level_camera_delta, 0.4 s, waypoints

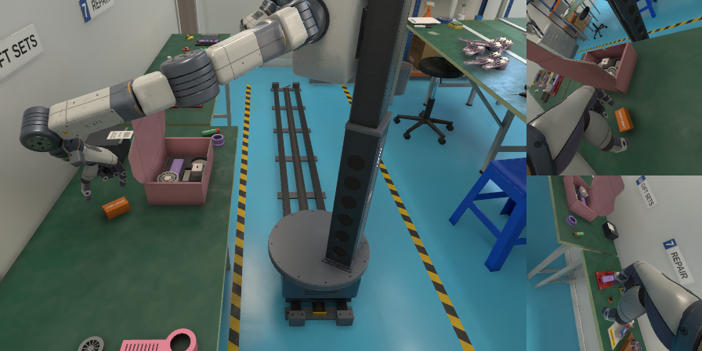R -62 447 1472, -32 94 12, -69 -14 -71, 31, tips 15 15 124, 15 78 126, 6 43 74, -10 40 66, -22 39 59. L -395 565 698, -13 99 -3, -66 -11 -75, 50, tips 15 -3 124, 15 -91 125, 6 -44 74, -10 -40 66, -21 -39 60. Camera 671, 0 60 80, 100 0 0

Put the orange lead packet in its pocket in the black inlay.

R500500500500500500499t500499500i500500500m500500500r500500500l500500499 L500529540518506499501t500501501i500500501m500500501r500500499l500500500
